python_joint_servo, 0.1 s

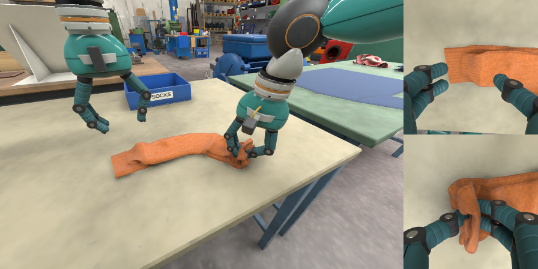R joints 79 48 -83 101 77 -66 14, 445 -99 18, 7 11 -99, 52 85 13, 4, tips 0 -10 142, 12 11 144, -12 11 144. L joints 88 56 -82 101 -90 78 0, 458 165 100, 0 0 -100, 44 -90 0, 54, tips 0 36 145, 12 -35 147, -12 -35 147. Torso joints 481. Base. Head 0 36. Camera 195 0 251, 81 0 -59, 0 -100 0
right.servo_j([1.381, 0.834, -1.454, 1.771, 1.341, -1.160, 0.239])
right.gripper.move(0.004)
right.move_thumb(0.000, -0.010, 0.142)
right.move_index(0.012, 0.011, 0.144)
right.move_middle(-0.012, 0.011, 0.144)
left.servo_j([1.531, 0.982, -1.432, 1.771, -1.573, 1.358, -0.004])
left.gripper.move(0.054)
left.move_thumb(0.000, 0.036, 0.145)
left.move_index(0.012, -0.035, 0.147)
left.move_middle(-0.012, -0.035, 0.147)
torso.move(0.481)
base.move(0.000, 0.000, 0.000)
head.move(-0.001, 0.629)

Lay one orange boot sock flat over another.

right.servo_j([1.422, 0.795, -1.455, 1.725, 1.395, -1.233, 0.227])
right.gripper.move(0.001)
right.move_thumb(0.000, 0.012, 0.130)
right.move_index(0.012, -0.007, 0.136)
right.move_middle(-0.012, -0.007, 0.136)
left.servo_j([1.532, 0.983, -1.432, 1.772, -1.573, 1.359, -0.003])
left.move_thumb(0.000, 0.037, 0.145)
